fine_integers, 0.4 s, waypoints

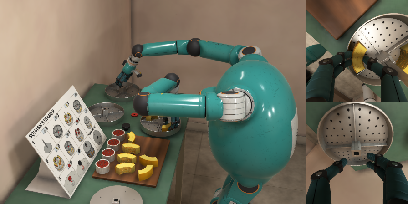R 715 -289 75, 44 -7 -90, 18 98 1, 46, tips 0 -32 145, 12 31 147, -12 31 147. L 338 -6 52, 0 1 -100, 83 -56 0, 24, tips 0 22 146, 12 -19 147, -12 -19 147. Base. Camera -160 1551 1097, 31 -82 -49, -93 -36 2
71543,-28899,7536,2440,26695,-424,4555,0,-3186,14517,1152,3076,14657,-1151,3080,14674,33831,-624,5208,-27754,-14645,-93,2382,0,2214,14581,1151,-1881,14720,-1152,-1875,14664,0,0,0

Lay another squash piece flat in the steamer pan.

71548,-28916,7610,2441,26688,-421,4560,0,-3208,14504,1152,3028,14651,-1152,3032,14666,33896,-10,7317,-27688,-14772,-108,4565,0,3320,14576,1151,-3292,14713,-1151,-3187,14662,1,-24,0
